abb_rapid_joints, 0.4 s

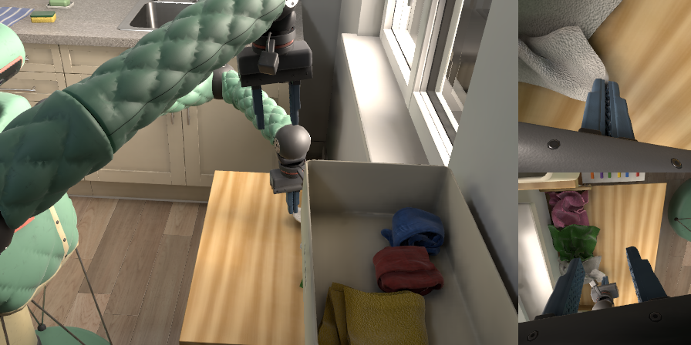R joints 129 24 -92 87 -59 102 131, 707 5 513, 9 2 -100, -90 -42 -10, 45. L joints 81 66 -77 119 85 -95 -9, 673 357 57, 6 3 -100, -88 -48 -7, 2. Torso joints 463. Camera 897 -751 933, -23 79 -56, 96 29 3
T_ROB_R: MoveAbsJ [129.5,24.3,-91.9,87.3,-59.0,101.6,131.0], vmax, fine, tool0;
T_ROB_R: g_MoveTo 45.4;
T_ROB_L: MoveAbsJ [80.6,65.8,-76.6,119.2,84.5,-95.3,-9.0], vmax, fine, tool0;
T_ROB_L: g_MoveTo 2.3;
Set_torso [462.7];

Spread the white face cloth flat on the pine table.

T_ROB_R: MoveAbsJ [129.0,23.4,-92.3,89.9,-58.5,99.6,132.5], vmax, fine, tool0;
T_ROB_R: g_MoveTo 42.4;
T_ROB_L: MoveAbsJ [81.2,67.0,-75.9,121.7,85.8,-95.9,-11.9], vmax, fine, tool0;
T_ROB_L: g_MoveTo 0.0;
